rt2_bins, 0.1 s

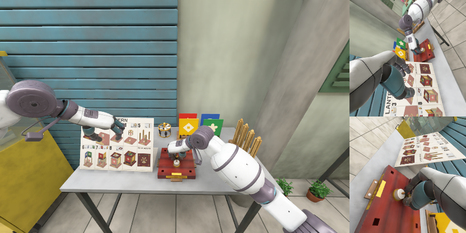R 723 -12 56, 31 -4 -95, 27 96 4, 5, tips 22 44 153, 34 69 155, 9 70 154. L 641 287 271, 37 14 -92, -36 93 0, 50, tips 21 -23 153, 34 -93 155, 9 -94 155. Base. Head 0 29. Camera 242 0 588, 88 0 -48, 0 -100 0

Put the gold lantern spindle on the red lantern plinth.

0 128 128 128 128 128 128 255 128 127 128 128 129 129 128 128 128 128 128 128 128 128 128 147 128 128 128 128 128 128 128 128 128 128 128 128 128 128
